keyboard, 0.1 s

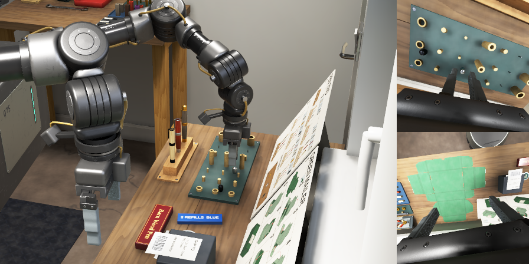R -150 639 836, 0 100 0, 14 0 99, 110. L 104 963 1520, 0 100 0, 18 0 98, 26. Base. Camera 1022, 0 50 87, 100 -1 0

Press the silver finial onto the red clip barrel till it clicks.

L> f4 w1
